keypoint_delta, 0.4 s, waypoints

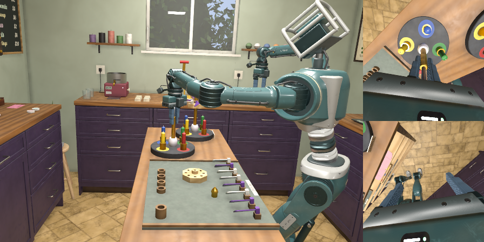R 454 228 1725, 0 100 0, 58 0 81, 110. L -21 340 1350, -1 100 1, 72 0 69, 17. Base. Camera 1368, 1 24 97, 100 -4 0

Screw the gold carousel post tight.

R500500500501499500501500500 L499500500508500471497500531 B500500500
